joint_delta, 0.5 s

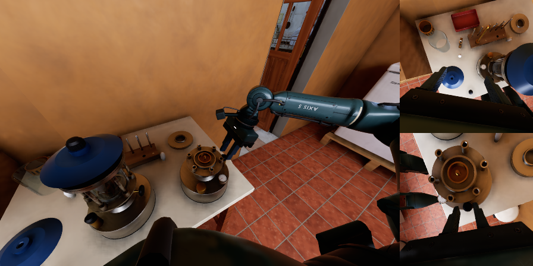R joints 89 61 -88 116 -76 76 -42, 399 -183 134, -4 35 -94, 100 10 0, 31. L joints 136 90 -101 125 -77 99 23, 349 363 294, 35 -10 -93, -26 -97 0, 88. Torso joints 351. Base. Camera 112 -19 489, 75 -18 -64, -23 -97 0

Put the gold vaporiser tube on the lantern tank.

R562679548605514521724500 L412222441295531442536446 B500500500
